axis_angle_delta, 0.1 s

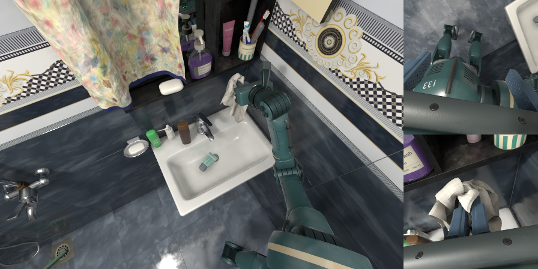R 299 -681 1176, 53 -70 -48, -80 -60 0, 5. L 287 -33 1409, 0 0 -100, 0 -100 0, 110. Camera 270 -202 1672, 17 -44 -88, -95 -30 -3

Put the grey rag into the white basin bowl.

right position: -1.4 0.5 -5.2; rotation: 0.78 0.58 -0.21 7.2; gripper: 0.0
left position: 0.0 0.0 0.0
